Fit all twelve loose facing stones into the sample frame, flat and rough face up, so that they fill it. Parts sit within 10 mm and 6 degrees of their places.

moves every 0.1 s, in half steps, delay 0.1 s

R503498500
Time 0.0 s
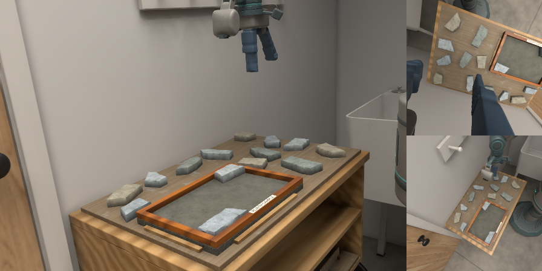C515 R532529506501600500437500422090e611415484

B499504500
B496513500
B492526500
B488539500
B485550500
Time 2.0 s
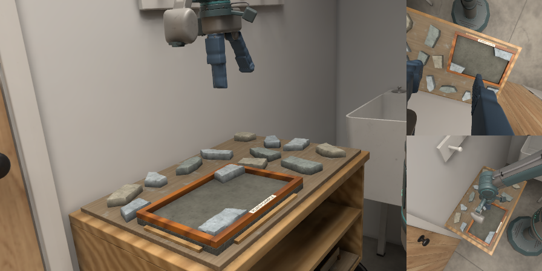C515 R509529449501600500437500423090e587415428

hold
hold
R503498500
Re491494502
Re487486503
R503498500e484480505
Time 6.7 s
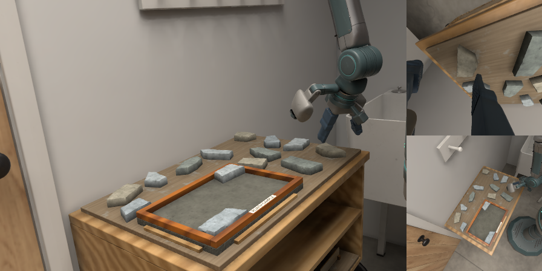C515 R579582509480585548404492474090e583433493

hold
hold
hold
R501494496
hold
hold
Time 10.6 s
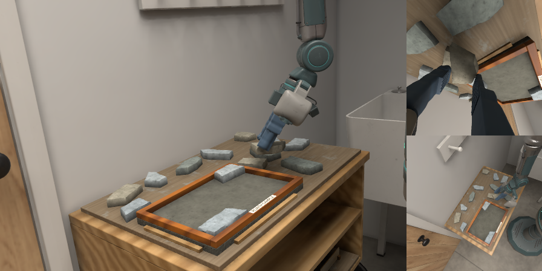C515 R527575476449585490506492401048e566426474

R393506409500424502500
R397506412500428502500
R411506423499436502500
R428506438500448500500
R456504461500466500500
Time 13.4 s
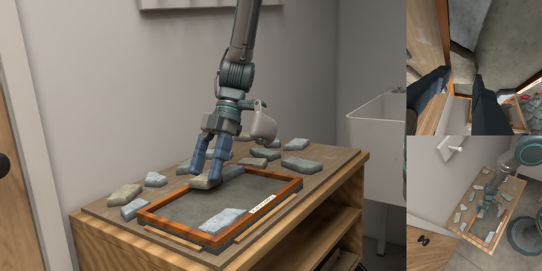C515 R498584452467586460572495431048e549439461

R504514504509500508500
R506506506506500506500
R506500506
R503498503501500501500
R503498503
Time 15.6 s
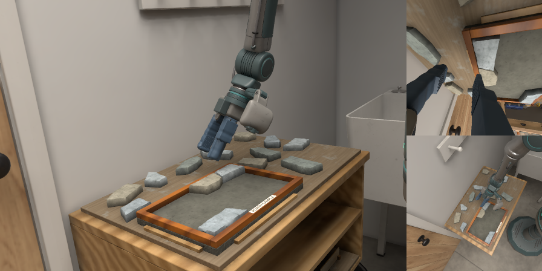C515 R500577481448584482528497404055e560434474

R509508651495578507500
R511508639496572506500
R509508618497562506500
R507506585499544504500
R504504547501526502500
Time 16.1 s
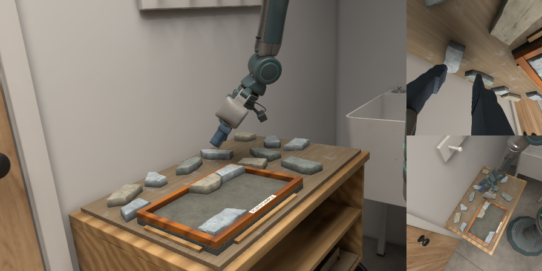C515 R502580515442580512469491405055e565440483

R501500522503512501500
hold
hold
R501498497500500500500
hold
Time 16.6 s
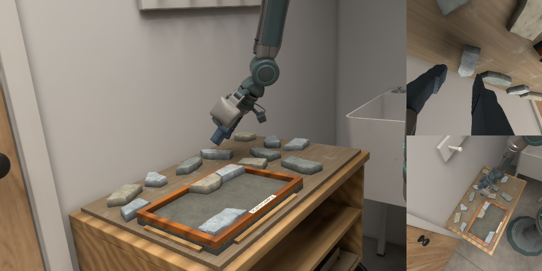C515 R502581520443580517461492408055e565441483

hold
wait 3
R500498496
hold
hold
hold
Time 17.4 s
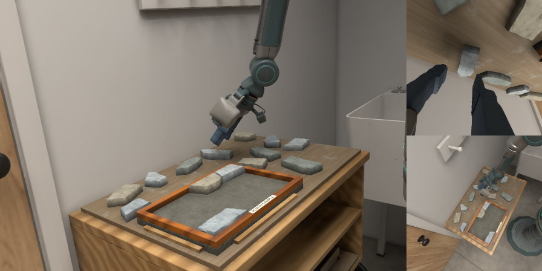C515 R502581519443580517461491408055e565441483

R493506499
R487516500
R479526504
R478530505
R479528504
R486520503500502500500
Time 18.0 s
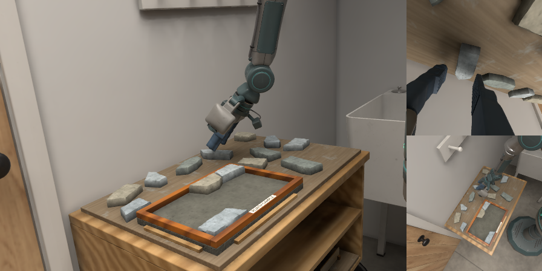C515 R498587521443580517461491408055e561448484

R491510504
R497504504500500500460
R501498502500500500460
R503496501500500500460
R502496499500500500490
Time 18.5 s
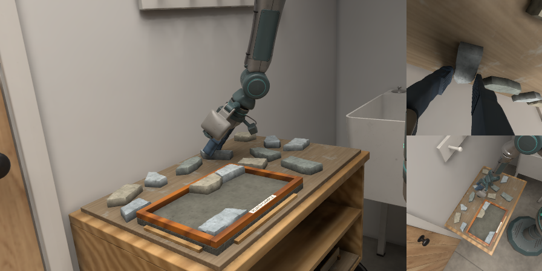C515 R496589522443580517461491408042e561450484

R501494497500500500490
R501482497500500500490
R503464496
R503450496
R504444494502498499500
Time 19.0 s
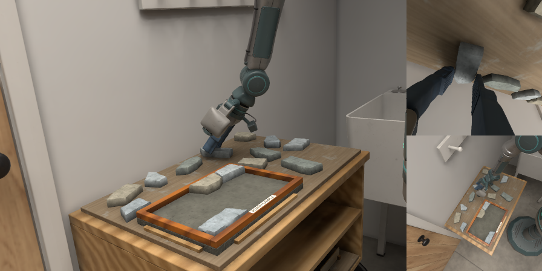C515 R496585522443580517461491408041e562445483

R507446478500490500500
R512452458500478500500
R522470430500462500500
R530484402500446500500
R536496382500436500500
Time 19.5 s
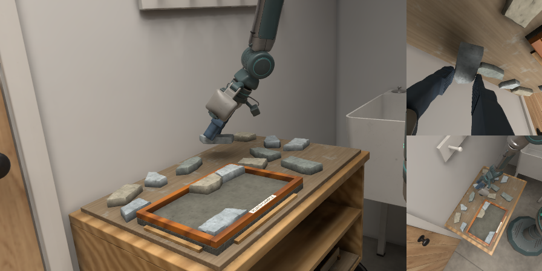C515 R499575512441580506479492403041e566435480

R539500374500430500500
R540506369498426500500
R543508369498426500500
R543510371498426500500
R543508375501428498500
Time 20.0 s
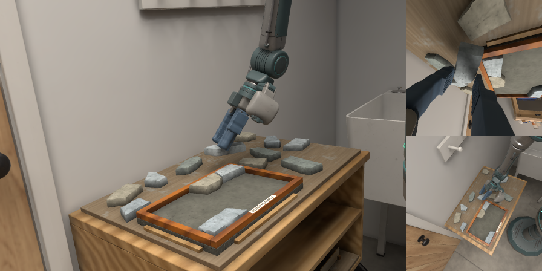C515 R508576481448580471539492408041e564434478

R540508389501436498500
R533508411500448500500
R523506442498466499500
R512502471498482499500
R505498489
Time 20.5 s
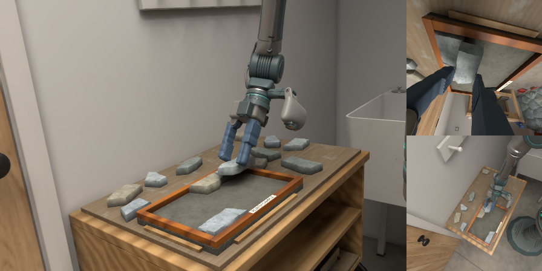C515 R516578459466580451574491434041e560435473

R504498493
hold
R501498499
hold
hold
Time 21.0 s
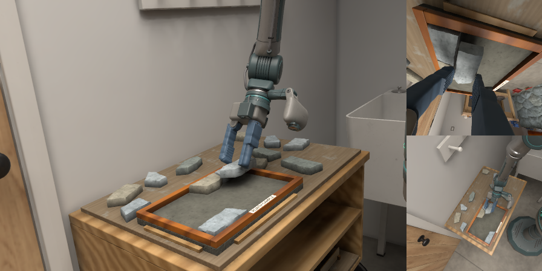C515 R516578458467580451575491435041e559435473

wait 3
R503496500
hold
hold
R501498499501498501500
hold
hold
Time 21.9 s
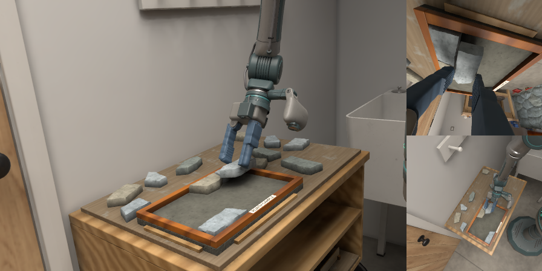C515 R516578458467580451576492435041e559435473

R503504500
R504512499501502501500
R504518499501502504500
R503518497504500507500
R503518497510500513500
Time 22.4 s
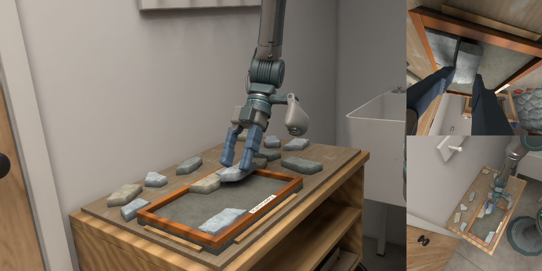C515 R517582458465580452576494435041e559438474

R503518497515500516500
R504514502515500516500
R502508506512500511500
R502502506
R501500502502500503500
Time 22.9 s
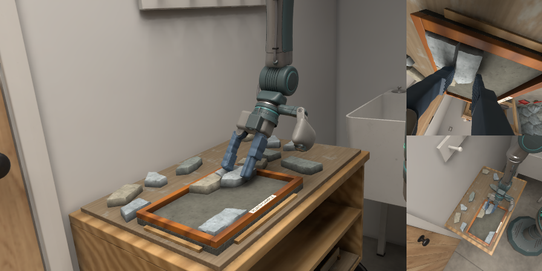C515 R517585459456580460575508435041e558440475

hold
hold
hold
R502498499500500500510
R502496499500500500507
R502484499
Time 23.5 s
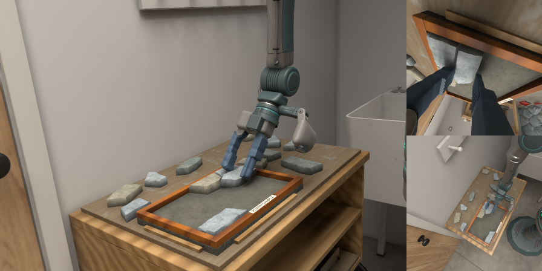C515 R517585459455580460575509435051e558440475

R502470499
R502460503500502500500
R504460512500506500515
R505468536499516498500
R505480566497526500500
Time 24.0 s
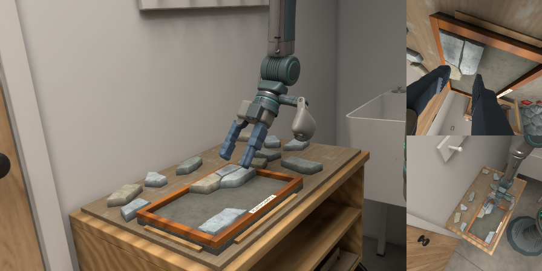C515 R517577462454580462572509431051e562433475

R509490599496538498500
R512496619494546497500
R513496630494550497500
R512496632494552498500
R513498632494552499500
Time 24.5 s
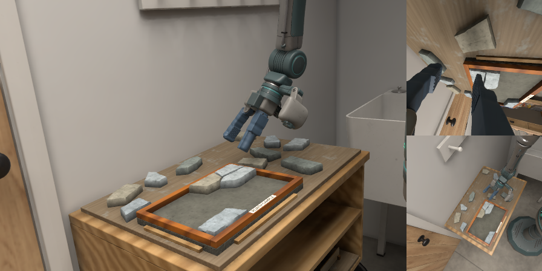C515 R519576492444580478540503409064e573433486

R512498632495552497500
R511500634494552498500
R512500633496552499500
R513504633496554501500
R514506633496554502500
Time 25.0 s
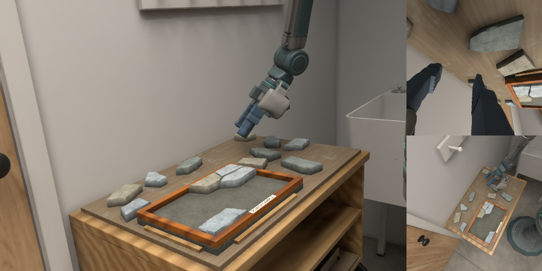C515 R522577523440580498501498400064e580437493

R512508632494552502500
R511508628496550501500
R512508613496544501500
R509508591499536503500
R505504557499522503500
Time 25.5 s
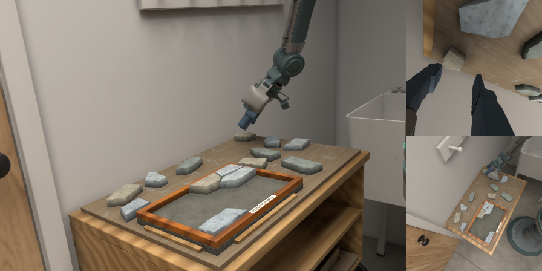C515 R525580557442579520457492410064e586446501

R503502526500512500500
R500498507
hold
hold
hold
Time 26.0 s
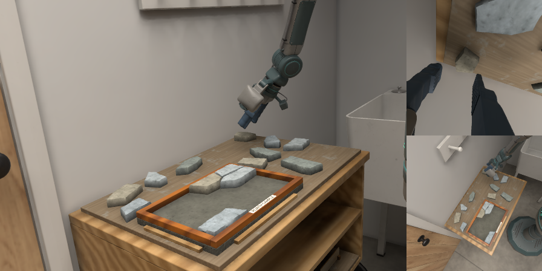C515 R526581561444579523453492412064e586448502

hold
hold
R500498496
R498498494
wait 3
R494506499
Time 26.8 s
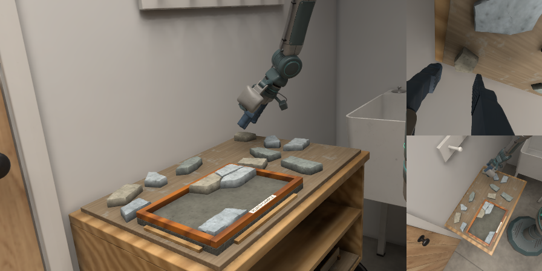C515 R525581560444579523453492412064e585448501

R487516501
R479528504
R476530508501502502500
R478526507
R484518505
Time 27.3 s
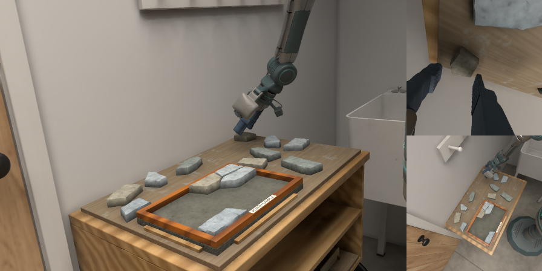C515 R521588562443579523452491413064e582456502

R492510503
R499504503502500499460
R500498500502500499460
R501496497500500500460
R500498496500500500460
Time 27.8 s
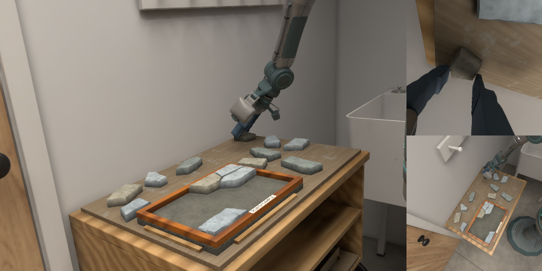C515 R519589564444579524452492413050e582458503

R501498494500500500490
R500486496500500500490
R500468496498500501490
R500450496
R501442494
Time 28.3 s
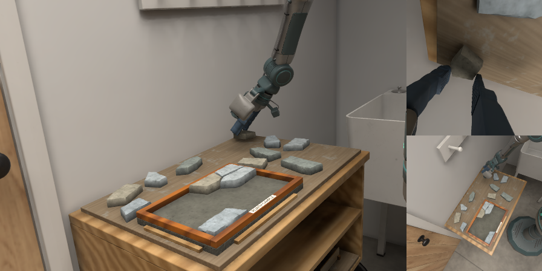C515 R519584563443579524452492413048e582453502

R498446482500504500500
R489452469500508500500
R479468447500514500500
R473482429502518499500
R469494414500522500500
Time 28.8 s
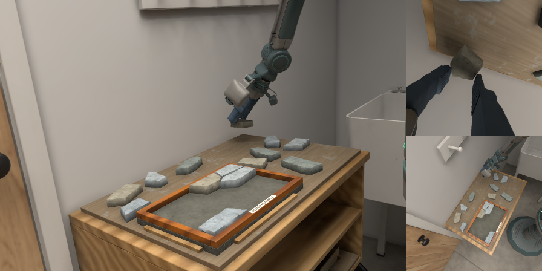C515 R516575554446579529444492417048e578442494

R469496408500524500500
R468496406500526500500
R468498407500526500500
R468498407500528500500
R470498408500528500500
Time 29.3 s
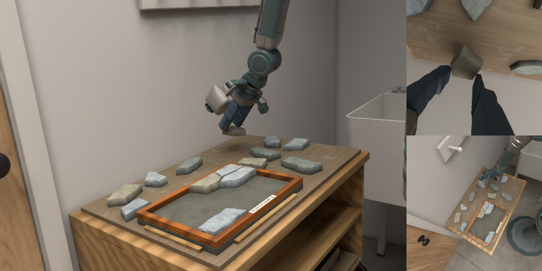C515 R508575531454579540427492432048e565436480

R469496408500530500500
R470496409500532500500
R470498408500534500500
R470498409500536500500
R470498409500538500500
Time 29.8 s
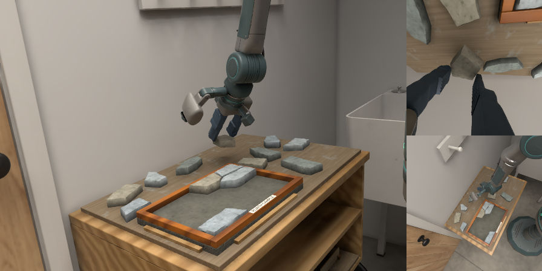C515 R500575508467579551411492455048e550434459

R471498409499538502500
R473498408499538502500
R473498410500540500500
R473498409500542500500
R475502410500542500500
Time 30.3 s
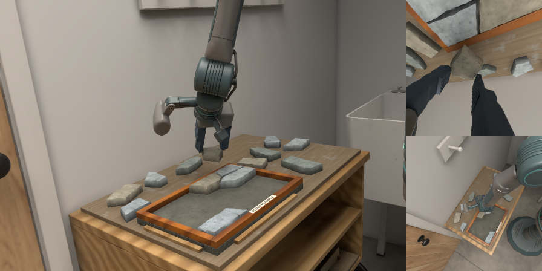C515 R491575485486579560401492488048e540438437

R477504409498546502500
R476506408498550502500
R476506408498556500500
R477508409500560500500
R481508418500556500500
